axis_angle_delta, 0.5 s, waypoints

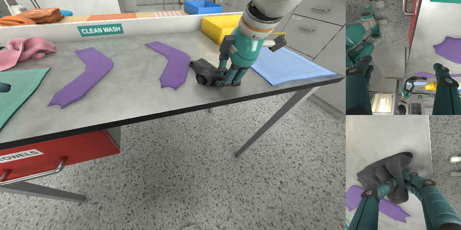R 446 -242 827, 31 -7 -95, -93 17 -32, 6, tips 0 -18 147, 12 4 148, -12 6 147. L 362 240 902, 0 -58 -81, 100 0 0, 126, tips 0 75 145, 12 -74 147, -12 -74 147. Base. Head -15 50. Camera 182 -20 1034, 62 -17 -77, -26 -97 0

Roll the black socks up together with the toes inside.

right position: 0.0 0.0 -0.2; rotation: -0.01 0.99 0.17 0.6; gripper: 0.0; thumb: 0.0 1.6 -0.6; index: 0.0 -1.3 -0.6; middle: 0.0 -1.0 -0.5
left position: 0.0 -0.1 0.1; rotation: -0.12 -0.69 -0.71 0.2
base: 0.0 0.0 0.0
head: 0.0 -0.1
